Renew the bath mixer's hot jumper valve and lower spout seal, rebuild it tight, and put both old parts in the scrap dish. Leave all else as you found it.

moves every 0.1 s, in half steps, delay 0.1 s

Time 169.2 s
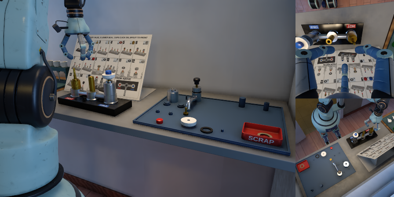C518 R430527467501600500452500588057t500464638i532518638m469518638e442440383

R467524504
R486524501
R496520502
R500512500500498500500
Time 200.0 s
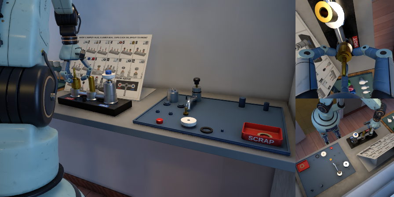C518 R423551468500600500403500477044t500470632i527514632m474515632e439445393

R500480500
R500486500
hold
hold
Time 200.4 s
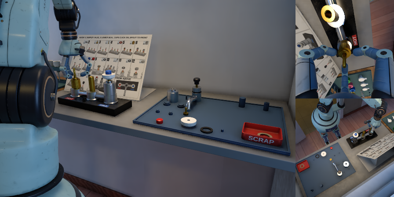C518 R423547468500600500403500477044t500470632i526515632m474515633e439444392

hold
Rt500503500i496498500m504497500
hold
Rt500505500i496498500m504497500
Rt500505500i496498500m505498500
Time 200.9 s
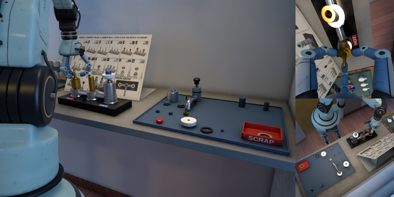C518 R423547468500600500403500477038t500472632i523513632m477513633e439444392

Ri496498500m505498500
Rt500503500i496498500m505498500
Rt500503500i496498500m504497500
Rt500503500i496498500m504497500
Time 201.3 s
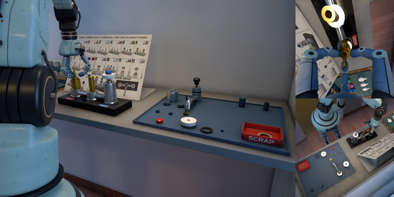C518 R423547468500600500403500477028t500477632i519511632m482511633e439444392

Rt500503500i496498500m504497500
Rt500504500i496497500m505497500
Rt500504500i496497500m505498500
Rt500504500i496497500m505498500
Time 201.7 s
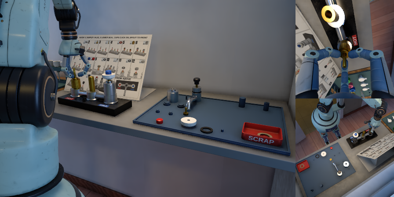C518 R423547468500600500403500477017t500482633i514508633m488507633e439444392

Rt500504500i496498500m505497500
Rt500504500i496498500m505497500
Rt500505500i496498500m505497500
Rt500505500i499500500m500500499
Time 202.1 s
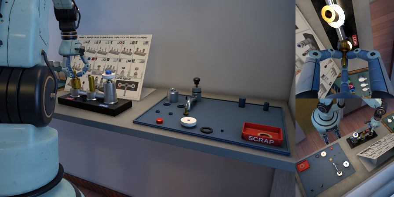C518 R423547468500600500403500477008t500486633i511506633m492505634e439444392

Rt500501499i497499498m503498497
Rt500503496i493496494m508495493
Rt500505495i490494492m511493491
Rt500505497i492495495m509495494
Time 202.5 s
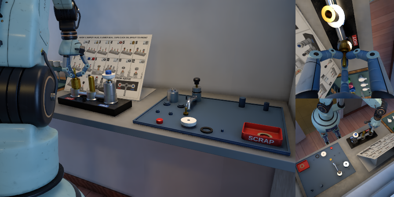C518 R423547468500600500403500477006t500487632i510506632m492504633e439444392

R500496500i493496495
R500492500
R500490500
R500492500
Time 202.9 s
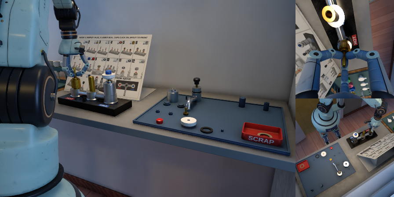C518 R423546468500600500403500477006t500487632i510505632m493504633e439444391

R500492500
R500488500t500505496i492496494m509495493
R500482500t500506495i491495493m510495492
R500474500t500507495i490495492m511494491
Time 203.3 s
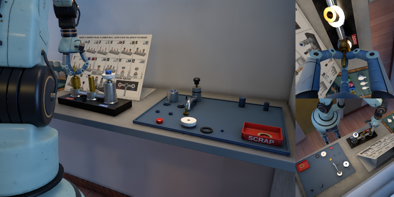C518 R423544468500600500403500477006t500487632i510505632m493504633e439444391

R501464498
R501458498
R507454492500504500500
R517454480500510500500
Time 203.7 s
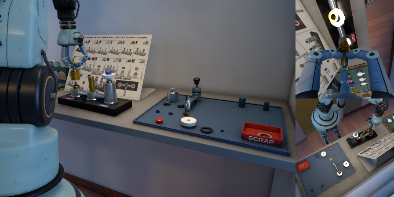C518 R424535468500600500402500478006t500487632i510505632m493504633e440442387

R532456461500518500500
R551460440500524500500
R563464428500530500500
R566472423498534499500
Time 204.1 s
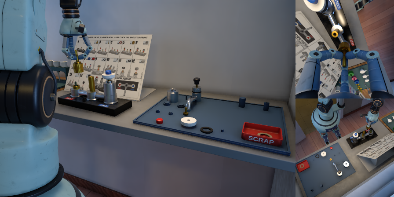C518 R432527458500600501400500492006t500487632i510505632m493504633e443438377

R568478424498536499500
R568484426498536499500
R570492432498536499500
R572502440498536499500
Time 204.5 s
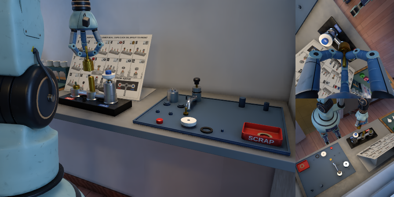C518 R447523442500600501402500519006t500487632i510505632m493504633e445434359

R574512448498536499500
R576522457498538499500
R578532465498538499500
R579538472498536499500
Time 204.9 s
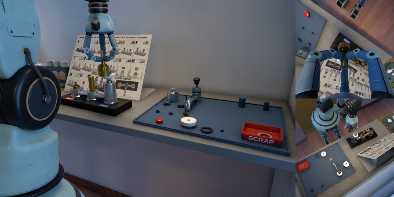C518 R463526431499600501411499546006t500487632i510505632m493504633e442433351

R579546476498536499500
R581552480499538497500
R585556482499538497500
R586558483499534497500
